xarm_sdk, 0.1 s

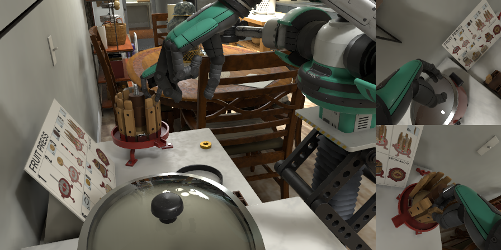R 536 -270 216, 1 -1 -100, 86 -50 1, 5, tips 15 36 124, 24 55 125, 6 55 125, -10 42 56, -22 42 51. L 536 313 429, -1 -1 -100, -96 27 0, 33, tips 15 -23 124, 23 -71 126, 6 -71 125, -10 -40 66, -22 -39 59. Base. Camera 649 781 591, -20 -89 -42, -97 23 -3
right.set_servo_cartesian([536.0, -269.6, 216.4, 179.3, 0.4, 59.8])
right.set_gripper_position(42)
right.move_thumb(15.4, 35.6, 123.6)
right.move_index(24.1, 55.1, 125.2)
right.move_middle(6.0, 55.5, 124.8)
right.move_ring(-10.2, 42.1, 56.4)
right.move_little(-21.7, 41.7, 50.9)
left.set_servo_cartesian([536.2, 312.6, 428.6, 179.8, -0.5, -105.4])
left.set_gripper_position(295)
left.move_thumb(15.1, -22.5, 124.3)
left.move_index(23.4, -70.9, 125.6)
left.move_middle(6.2, -70.8, 125.4)
left.move_ring(-9.8, -40.1, 65.7)
left.move_little(-21.7, -39.2, 59.2)
base.move(0.0, 0.0, 0.0)

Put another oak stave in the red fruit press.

right.set_servo_cartesian([536.0, -270.1, 215.4, 179.4, 0.5, 59.8])
right.set_gripper_position(0)
right.move_thumb(15.9, 37.5, 123.1)
right.move_index(23.6, 54.1, 124.7)
right.move_middle(6.1, 55.0, 124.3)
right.move_ring(-10.4, 42.3, 56.4)
right.move_little(-21.3, 41.7, 50.7)
left.set_servo_cartesian([536.6, 312.4, 428.4, 179.8, -0.5, -105.4])
left.set_gripper_position(298)
left.move_thumb(15.2, -22.5, 124.3)
left.move_ring(-9.9, -40.0, 65.3)
left.move_little(-21.5, -39.1, 59.3)
base.move(-0.1, 0.0, 0.0)
